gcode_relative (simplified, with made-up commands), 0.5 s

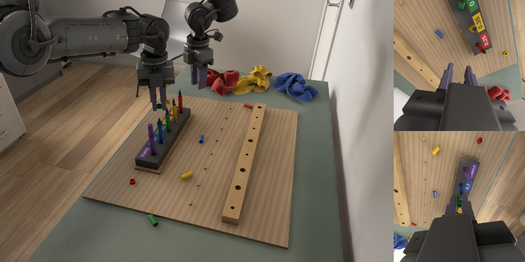R 71 -86 985, 1 -1 -100, -91 -41 0, 15. L 132 95 974, 0 0 -100, -77 64 0, 28. Base. Camera 397 -755 1426, -25 77 -59, 95 30 -1

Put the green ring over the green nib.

T1 G91 G1 X-4.0 Y52.3 Z-12.4 A0.0 B-0.2 C4.7 S0.0
T2 G91 G1 X31.7 Y25.6 Z-8.9 A-0.2 B-0.2 C43.2 S27.9
